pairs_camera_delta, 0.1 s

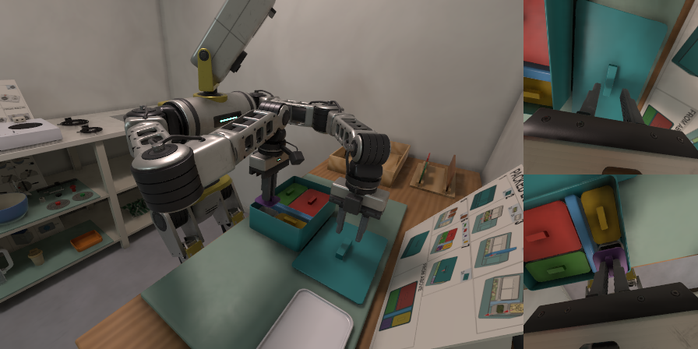R 18 53 641, -4 90 44, -60 33 -73, 11. L 208 136 573, -3 89 45, 80 29 -53, 36. Base. Camera 449, 4 -90 -44

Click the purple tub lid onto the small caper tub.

R: position x=-1 y=+8 z=+5 grip=-11 | L: position x=+0 y=+0 z=+0 | base forward=+0 left=+0 turn_left=+0.0
